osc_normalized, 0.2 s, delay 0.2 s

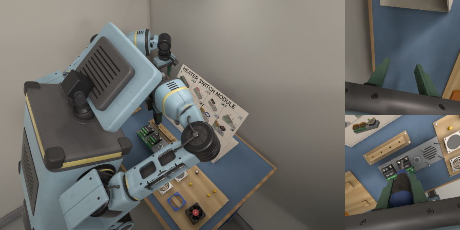R 383 8 201, 1 0 -100, -12 -99 0, 29. L 600 317 126, 1 0 -100, -100 0 -1, 51. Base. Camera 80 -553 973, 36 53 -76, 85 -53 4

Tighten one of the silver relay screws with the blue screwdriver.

[0.008, 0.002, -0.007, 0.007, -0.004, -0.699, 1.00, 0.000, 0.000, 0.000, 0.000, 0.000, 0.000, 0.08, 0.000, 0.000, 0.000]
